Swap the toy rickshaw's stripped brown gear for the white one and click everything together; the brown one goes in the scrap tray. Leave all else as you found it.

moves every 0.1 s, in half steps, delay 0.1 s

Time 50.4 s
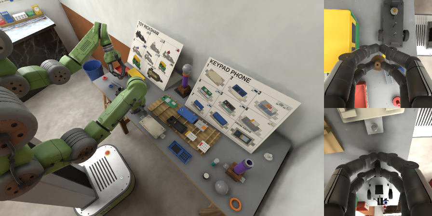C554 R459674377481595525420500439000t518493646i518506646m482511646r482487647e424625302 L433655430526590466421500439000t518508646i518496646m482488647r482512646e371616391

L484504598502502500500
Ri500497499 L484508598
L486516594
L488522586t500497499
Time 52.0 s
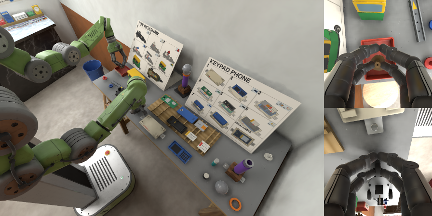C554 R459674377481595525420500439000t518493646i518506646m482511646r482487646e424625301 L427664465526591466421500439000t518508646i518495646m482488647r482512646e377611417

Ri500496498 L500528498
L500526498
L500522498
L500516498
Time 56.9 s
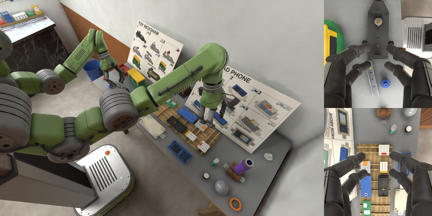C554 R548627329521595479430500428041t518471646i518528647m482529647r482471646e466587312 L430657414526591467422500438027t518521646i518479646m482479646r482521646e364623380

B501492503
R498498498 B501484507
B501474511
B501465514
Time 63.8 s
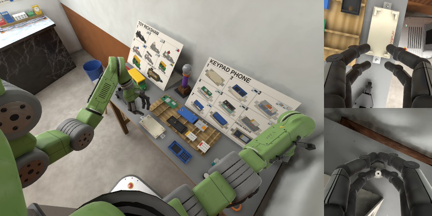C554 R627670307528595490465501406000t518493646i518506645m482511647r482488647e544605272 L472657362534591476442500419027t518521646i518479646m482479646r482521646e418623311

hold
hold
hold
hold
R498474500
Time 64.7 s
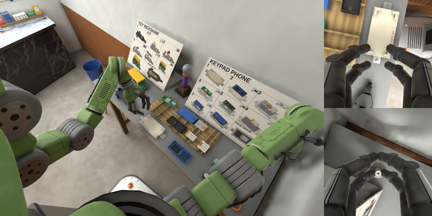C554 R627658307528595490465501406000t518493646i518506646m482511648r482488647e544602272 L472657363534591476442500419027t518521646i518479646m482479646r482521646e418623311

R484398504e498446506 Le502502502
R476398506
R468402510
R454422514
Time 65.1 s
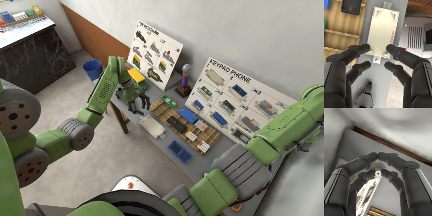C554 R624637308529595490465500406000t518493646i518506646m482511648r482488647e542592272 L472657363534591476442500419027t518521646i518479646m482479646r482521646e418623311

R444440518
R446468516
R456488514
R474500508
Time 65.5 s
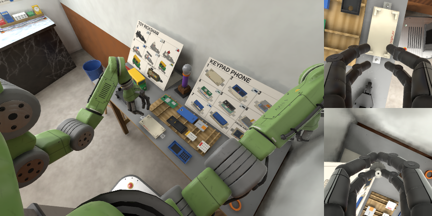C554 R614625311529595490465501406000t518493646i518506646m482511648r482488647e537587273 L472657363534591476442500419027t518521646i518479646m482479646r482521646e418623311

R490500502
hold
R498498498
hold
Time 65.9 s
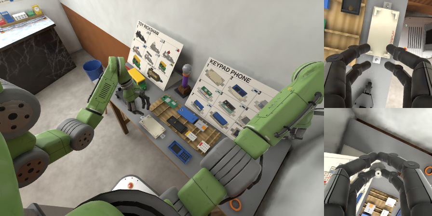C554 R611625313529595489465500406000t518493646i518506646m482511648r482488647e535588273 L472657363534591476442500419027t518521646i518479646m482479646r482521646e418623311

hold
hold
R498498498
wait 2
B500502499
B500508497
B499518493
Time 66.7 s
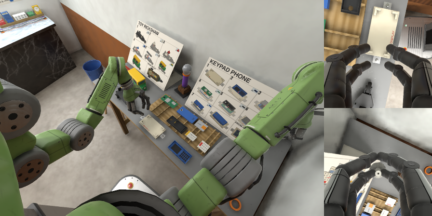C554 R611625312528595489465500406000t518493646i518506646m482511648r482488647e535588274 L472657363534591476442500419027t518521646i518479646m482479646r482521646e418623312

B499528489
B499537485
B499545482
B499552479
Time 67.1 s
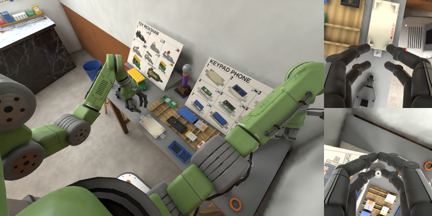C554 R605625313528595489462500407000t518493646i518506646m482511648r482488647e527588277 L467657367533591475439500421027t518521646i518479646m482479646r482521646e411623318

B499558477
R498498498 B499562475
B499566473
B499568473
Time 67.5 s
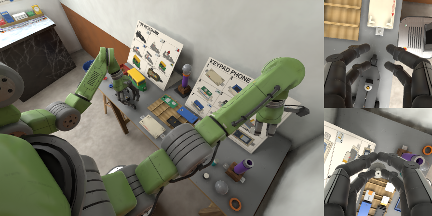C554 R589625316527595487456500410000t518493646i518506646m482511648r482488647e510588285 L455657379532591473434500425027t518521646i518479646m482479646r482521646e396623334

B498569473
B498568473
B499565473
B499561475
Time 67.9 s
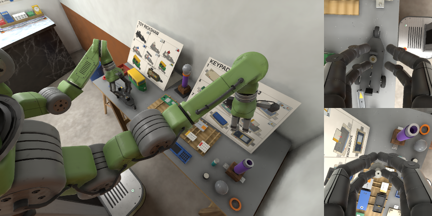C554 R570625321526595484449500414000t518493646i518506646m482511648r482488647e489588296 L442657395529591470428500430027t518521646i518479646m482479646r482521646e380623354

B499556478
B499550480
B499542483
B499534486
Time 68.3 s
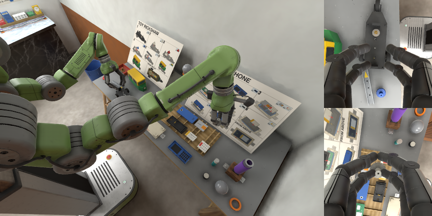C554 R555624326525595483444500417000t518493646i518506646m482511648r482488647e472588306 L432657409528591468424500435027t518521646i518479646m482479646r482521646e368623372

B499525490
R502500494 B500515494
B500506498
hold
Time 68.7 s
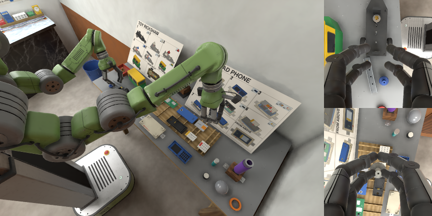C554 R548624329525595482441500419000t518493646i518506646m482511648r482488647e465588312 L428657415527591467422500438027t518521646i518479646m482479646r482521646e362623380

hold
hold
hold
hold
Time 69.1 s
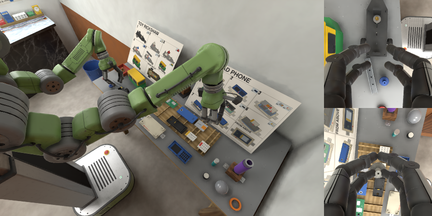C554 R549625328524595482441500419000t518493646i518506646m482511648r482488647e465588312 L428657415526591467422500438027t518521646i518479646m482479646r482521646e362623380

hold
hold
hold
R486498520500502500500
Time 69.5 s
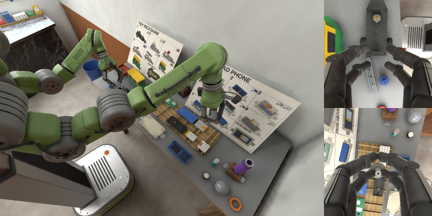C554 R548625329524595482441500419000t518493646i518506646m482511648r482488647e465588312 L428657415526591467422500438027t518521646i518479646m482479646r482521646e362623380

R470498546500504500500
R454502572500506500500
R444510588500508500500
R438518594500508500500
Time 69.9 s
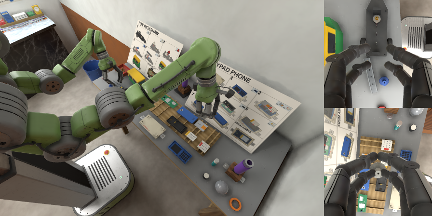C554 R543625337524595481439500421000t518493646i518506646m482511648r482488647e462588316 L428657415526591467422500438027t518521646i518479646m482479646r482521646e362623380

R436522594500508500500
R432522590502508500500
R430522586502510500500
R426526582500510502500
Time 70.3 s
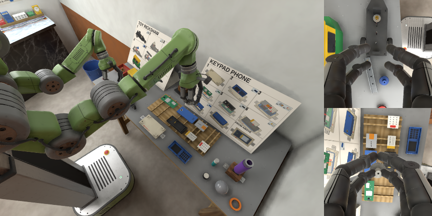C554 R530629357523595480434500425000t518493646i518506646m482511648r482488647e457590324 L428657415526591467422500438027t518521646i518479646m482479646r482521646e362623380

R424526580500508502500
R420528576502508500500
R418530570502508500500
R414534564502508502500
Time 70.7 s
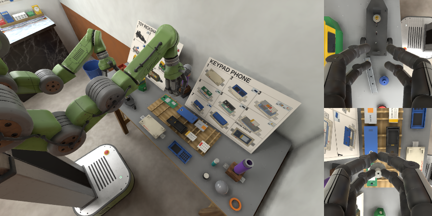C554 R515635375522595479429500429000t518493646i518506646m482511648r482488647e450593332 L428657415526591467422500438027t518521646i518479646m482479646r482521646e362623380

R414536560500508500500
R412540556500508500500
R410544552502508500500
R410550548502508502500
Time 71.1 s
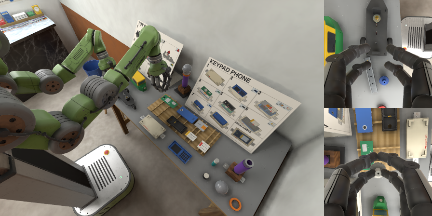C554 R497643388521595477425500434000t518493646i518506646m482511648r482488647e443597338 L428657415526591467422500438027t518521646i518479646m482479646r482521646e362623380

R414558544500508502500
R422568540500506500500
R434576532502506500500
R454576520
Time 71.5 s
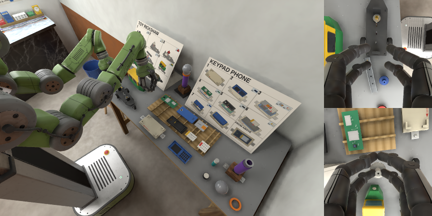C554 R479655398519595476422500438000t518493646i518506646m482511648r482488647e436603343 L428657415526591467422500438027t518521646i518479646m482479646r482521646e362623380

R472570510
R488552504
R498536498
R502522496
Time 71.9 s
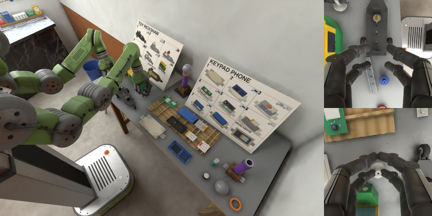C554 R472670402519595475421500439000t518493646i518506646m482511648r482488647e433611345 L428657415526591467422500438027t518521646i518479646m482479646r482521646e362623380

R502514496
R500504498
hold
hold
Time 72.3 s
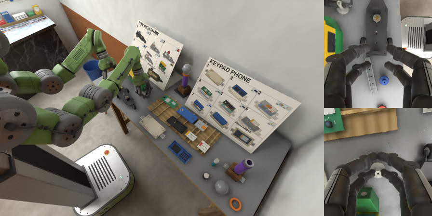C554 R472673402518595476421500439000t518493646i518506646m482511648r482488647e433612344 L428657415526591467422500438027t518521646i518479646m482479646r482521646e362623380

hold
hold
R502500496
hold
hold
